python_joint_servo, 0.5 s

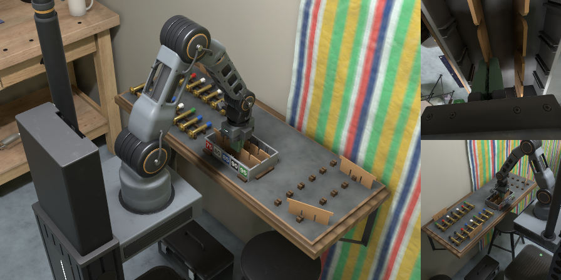R joints -1 23 127 1 30 90, 413 10 70, 0 1 -100, 100 2 0, 2. Torso joints 541. Base. Camera -513 -939 1216, 50 58 -65, 76 -65 1
arm.servo_j([-0.023, 0.394, 2.220, 0.015, 0.532, 1.563])
arm.gripper.move(0.002)
torso.move(0.541)
base.move(0.000, 0.000, 0.000)

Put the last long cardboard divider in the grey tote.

arm.servo_j([-0.023, 0.396, 2.220, 0.014, 0.529, 1.555])
arm.gripper.move(0.013)
